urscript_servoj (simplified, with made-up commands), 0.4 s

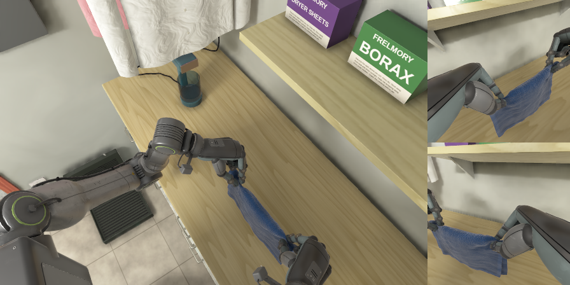R joints 39 -3 127 23 -106 34, 618 -31 261, 12 57 -81, 97 10 21, 0, tips 21 41 148, 20 60 149, 8 54 75, -12 51 67, -26 50 61. L joints 37 25 132 44 -104 41, 598 176 262, 13 -41 -90, -97 15 -21, 0, tips 19 -42 149, 20 -61 149, 7 -54 74, -12 -51 67, -26 -50 61. Torso joints 786. Camera 384 -138 1048, 23 49 -84, 87 -49 -5
right: servoj([0.6721, -0.0438, 2.2103, 0.3953, -1.8425, 0.5876])
right: rq_move(255)
right: set_thumb([0.021, 0.041, 0.148])
right: set_index([0.020, 0.060, 0.149])
right: set_middle([0.008, 0.054, 0.075])
right: set_ring([-0.012, 0.051, 0.067])
right: set_little([-0.026, 0.050, 0.061])
left: servoj([0.6416, 0.4331, 2.3023, 0.7644, -1.8174, 0.7129])
left: rq_move(255)
left: set_thumb([0.019, -0.042, 0.149])
left: set_index([0.020, -0.061, 0.149])
left: set_middle([0.007, -0.054, 0.074])
left: set_ring([-0.012, -0.051, 0.067])
left: set_little([-0.026, -0.050, 0.061])
set_torso([0.786])

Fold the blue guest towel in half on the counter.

right: servoj([0.6726, -0.0297, 2.0089, 0.3933, -1.6810, 0.5181])
right: set_thumb([0.021, 0.073, 0.135])
right: set_index([0.026, 0.030, 0.134])
right: set_middle([0.008, 0.053, 0.075])
right: set_ring([-0.013, 0.051, 0.066])
left: servoj([0.6287, 0.3713, 2.1256, 0.6591, -1.7277, 0.5748])
left: set_thumb([0.021, -0.075, 0.135])
left: set_index([0.026, -0.032, 0.135])
left: set_middle([0.007, -0.053, 0.074])
left: set_little([-0.025, -0.049, 0.061])
